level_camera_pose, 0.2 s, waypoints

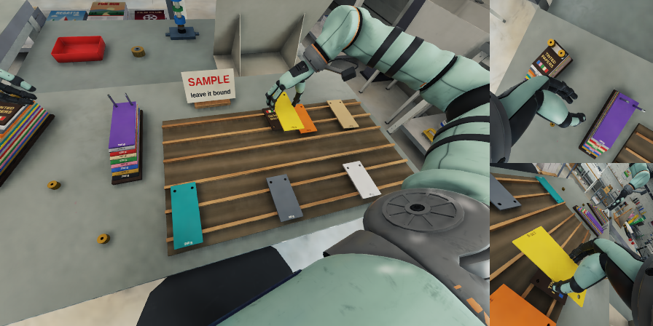R 140 339 395, 1 100 -1, -96 0 -26, 53, tips 15 5 105, 17 71 105, 3 71 106. L -420 277 302, 72 69 9, 69 -72 -7, 30, tips 13 -18 104, 20 -60 106, 5 -61 105. Base. Head -26 49. Camera 425, 8 86 50, 100 -9 0
R535585349501600499404500474053t500500500i500500500m500500500 L395569326572569509569428493030t500500500i500500500m500500500 B500500500 E500500

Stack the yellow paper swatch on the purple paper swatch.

R510583346499600500403499476038t500516499i500490499m500494499 L395569325572569510569428493031 B500499500
